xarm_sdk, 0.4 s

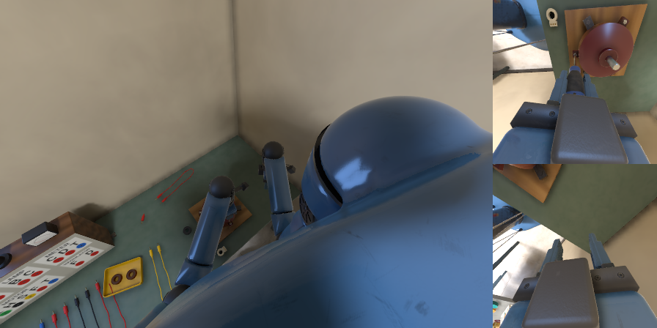R 351 -379 200, 0 0 -100, 75 -66 0, 52. L 340 -149 212, 0 0 -100, 98 -21 0, 30. Base. Camera 85 -44 951, 44 -35 -83, -62 -78 0
right.set_servo_cartesian([350.6, -379.0, 200.2, 179.9, -0.1, 49.0])
right.set_gripper_position(473)
left.set_servo_cartesian([339.6, -149.2, 212.2, 179.8, -0.1, 77.6])
left.set_gripper_position(271)
base.move(0.0, 0.0, 0.0)

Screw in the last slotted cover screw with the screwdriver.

right.set_servo_cartesian([351.4, -379.5, 200.0, 179.9, -0.1, 49.0])
left.set_servo_cartesian([340.8, -148.4, 207.8, 179.9, -0.2, 21.8])
left.set_gripper_position(184)
base.move(0.2, -0.2, 0.0)
